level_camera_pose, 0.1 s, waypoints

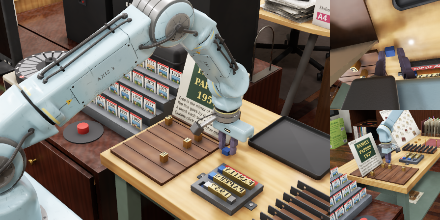R 151 755 1044, 0 100 0, 70 0 -71, 25. Base. Camera 769, 0 53 85, 100 1 0
R538689511500600500570500429025 B500500500

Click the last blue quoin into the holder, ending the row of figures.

R537681510504600504579499439024
